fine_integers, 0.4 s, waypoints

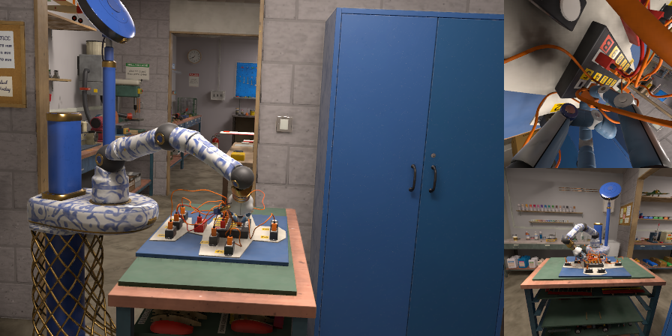R 603 12 99, -27 63 -73, -27 68 68, 21, tips 0 28 102, 14 3 148, -13 2 148. Base. Camera 1230 -1572 555, -34 93 -15, 93 35 4
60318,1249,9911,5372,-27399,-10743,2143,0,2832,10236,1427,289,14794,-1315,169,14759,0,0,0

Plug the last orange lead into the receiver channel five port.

59778,1893,9631,5391,-27603,-10806,666,0,2824,10242,24,84,14191,180,62,14154,3,-13,-1
